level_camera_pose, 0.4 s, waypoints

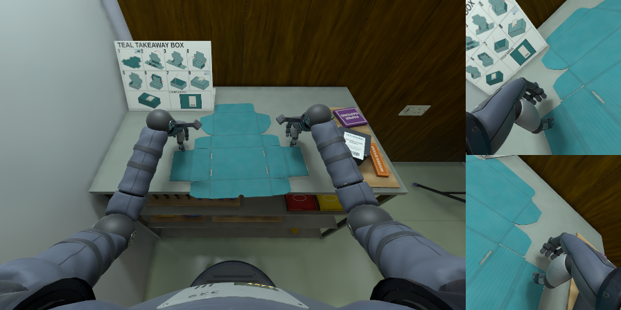R 236 589 508, 0 100 -9, 0 9 100, 44, tips 15 17 124, 21 76 125, 4 77 125, -12 76 122, -28 78 109. L -197 589 486, -1 100 -8, 0 -8 -100, 44, tips 15 -17 124, 21 -76 125, 4 -77 125, -12 -75 122, -27 -78 109. Base. Head 0 54. Camera 1438, 0 81 59, 100 0 0
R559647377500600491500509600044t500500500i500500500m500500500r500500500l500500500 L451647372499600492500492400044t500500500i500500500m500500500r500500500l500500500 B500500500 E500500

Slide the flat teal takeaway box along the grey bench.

R559649377500600491500509600032t500505500i500495500m500495500r500497500l500498500 L451649371499600492500492400032t499495500i500505500m500505500r500503500l500502500
